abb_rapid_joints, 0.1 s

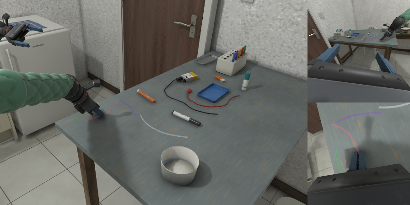R joints -51 119 32 108 62 -43 -109, 825 -503 16, 58 -12 -81, -20 -98 0, 3. L joints 40 17 -16 103 81 -60 127, 870 49 195, 40 -91 -7, -86 -35 -36, 110. Torso joints 561. Camera 292 -1208 636, 66 52 -54, 64 -77 4
T_ROB_R: MoveAbsJ [-51.2,119.2,31.6,108.2,61.8,-43.5,-108.6], vmax, fine, tool0;
T_ROB_R: g_MoveTo 2.8;
T_ROB_L: MoveAbsJ [40.2,17.3,-15.9,102.7,80.7,-59.9,126.9], vmax, fine, tool0;
T_ROB_L: g_MoveTo 110.0;
Set_torso [560.8];

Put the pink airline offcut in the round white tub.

T_ROB_R: MoveAbsJ [-49.6,118.9,31.2,108.0,63.4,-44.2,-109.5], vmax, fine, tool0;
T_ROB_R: g_MoveTo 0.0;
